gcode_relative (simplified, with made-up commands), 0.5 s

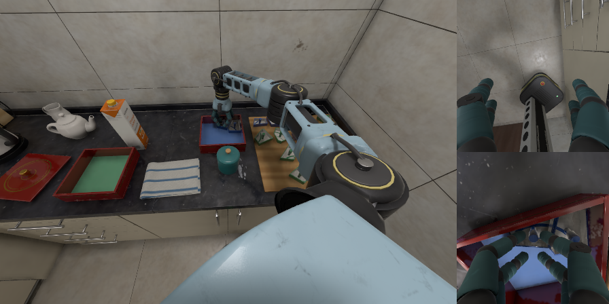R 578 -405 796, -5 7 -100, -81 -58 0, 19, tips 19 -18 132, 19 18 131, -19 15 131, -19 -15 131. L 289 406 940, 0 0 -100, 67 -74 0, 112, tips 19 66 131, 19 -66 131, -19 -66 131, -19 66 131. Base. Head -40 52. Camera 111 -48 1300, 47 -40 -78, -64 -77 0

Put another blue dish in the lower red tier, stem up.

T1 G91 G1 X-32.7 Y-26.5 Z37.4 A-0.2 B-0.2 C-10.5 S18.6
T1 M100 (thumb) 0.0 0.5 -1.0
T1 M100 (middle) 0.0 1.3 -0.4
T1 M100 (ring) 0.0 -1.2 -0.7
T2 G91 G1 X0.3 Y0.5 Z-0.3
